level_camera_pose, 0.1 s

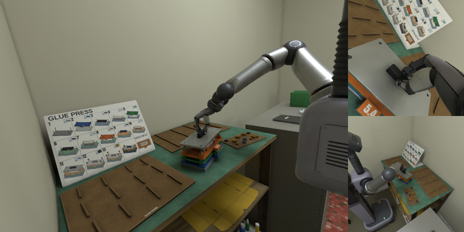R 99 245 657, -7 99 -8, -88 -2 48, 10, tips 14 27 104, 18 49 106, 4 49 105, -10 48 102. Base. Camera 366, -2 24 97, 100 10 0
R525561414493599492412498548010t500500500i500500500m500500500r500500500 B500500500

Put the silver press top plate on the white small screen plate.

R525562414494600493412498548000t501537480i499477488m500492496r501492497
